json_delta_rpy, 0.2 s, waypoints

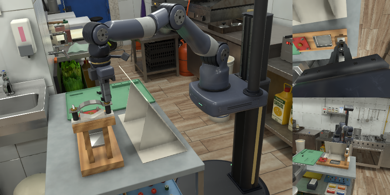R 628 273 1146, 0 1 -100, -21 98 1, 17. Base. Camera 700 1166 1556, -21 -88 -43, -96 27 -8

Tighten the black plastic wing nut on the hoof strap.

{"arm": {"position": {"x": 0.1, "y": 0.0, "z": -0.7}, "rotation": {"roll": 0.0, "pitch": 0.0, "yaw": -0.1}, "grip": 0.00}, "base": {"forward": 0.0, "left": -0.1, "turn_left": 0.0}}
